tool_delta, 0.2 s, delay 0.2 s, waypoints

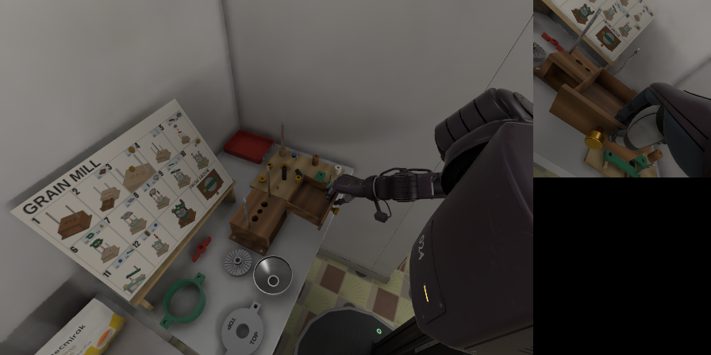R 168 612 456, -28 94 18, -81 -33 48, 8, tips 13 29 105, 18 49 107, 5 49 106, -9 34 55, -18 33 50. Base. Camera 742, -3 74 67, 100 4 0

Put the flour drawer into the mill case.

R578478548508509499492t500519493i500493498m499488494l500500500 B499500500
